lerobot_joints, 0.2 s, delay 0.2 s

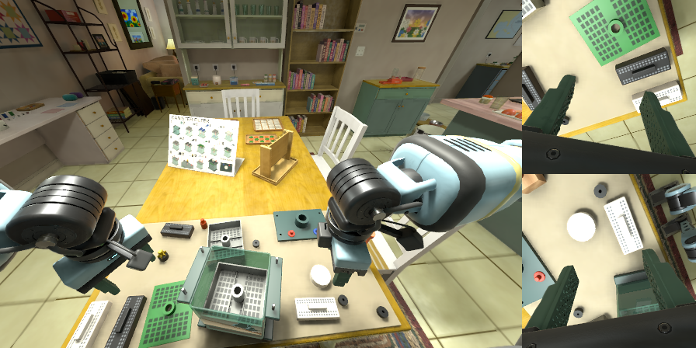R joints 124 45 -99 135 -83 90 14, 330 -181 243, -2 -10 -99, -97 25 -1, 63. L joints 121 59 -98 137 -91 90 -50, 353 244 236, 7 7 -99, -79 62 -1, 64. Torso joints 451. Base. Camera 172 -7 618, 78 -7 -62, -9 -100 0
{"right_j1.pos": 123.7, "right_j2.pos": 44.6, "right_j3.pos": -98.9, "right_j4.pos": 134.9, "right_j5.pos": -82.5, "right_j6.pos": 89.7, "right_j7.pos": 13.6, "right_grip.pos": 58, "left_j1.pos": 121.3, "left_j2.pos": 58.9, "left_j3.pos": -98.2, "left_j4.pos": 137.0, "left_j5.pos": -90.7, "left_j6.pos": 89.9, "left_j7.pos": -50.3, "left_grip.pos": 58, "t1.pos": 451.5, "forward.pos": 0.0, "left.pos": 0.0, "turn_left.pos": 0.0}

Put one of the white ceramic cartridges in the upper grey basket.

{"right_j1.pos": 116.5, "right_j2.pos": 43.9, "right_j3.pos": -105.4, "right_j4.pos": 133.3, "right_j5.pos": -88.1, "right_j6.pos": 83.6, "right_j7.pos": 57.3, "right_grip.pos": 58, "left_j1.pos": 114.5, "left_j2.pos": 77.7, "left_j3.pos": -103.3, "left_j4.pos": 136.9, "left_j5.pos": -103.5, "left_j6.pos": 89.3, "left_j7.pos": -43.7, "left_grip.pos": 58, "t1.pos": 450.7, "forward.pos": -0.1, "left.pos": -0.1, "turn_left.pos": 0.0}
